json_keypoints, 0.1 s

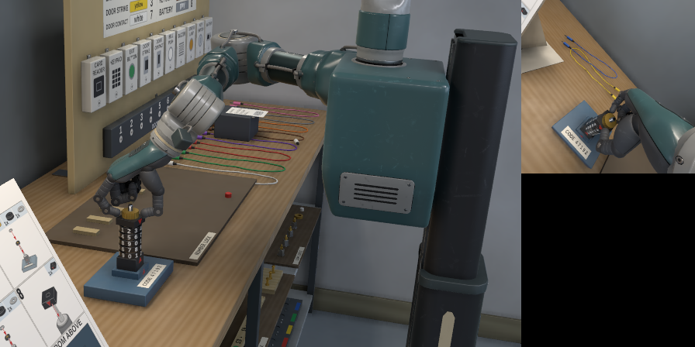R 435 15 124, 0 0 -100, 96 26 0, 20, tips 18 23 106, 17 71 107, 6 45 64, -10 42 57, -22 42 52. Base. Camera 16 1088 605, 17 -93 -32, -98 -20 6
{"arm": {"points": [434.9, 15.3, 244.0, 415.5, 10.0, 124.0, 453.8, 20.5, 123.9], "thumb": [18.2, 22.9, 106.1], "index": [17.1, 70.6, 107.0], "middle": [6.1, 44.7, 63.9], "ring": [-9.9, 41.9, 57.2], "little": [-22.1, 41.8, 52.0]}, "base": [0.0, 0.0, 0.000]}

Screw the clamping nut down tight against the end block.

{"arm": {"points": [434.7, 15.2, 245.3, 416.2, 10.1, 125.3, 452.9, 20.1, 125.2], "thumb": [17.7, 25.4, 106.6], "index": [17.0, 68.5, 107.6], "middle": [6.1, 44.2, 69.0], "ring": [-9.9, 40.9, 61.7], "little": [-21.5, 40.3, 56.0]}, "base": [-0.2, -0.2, 0.000]}
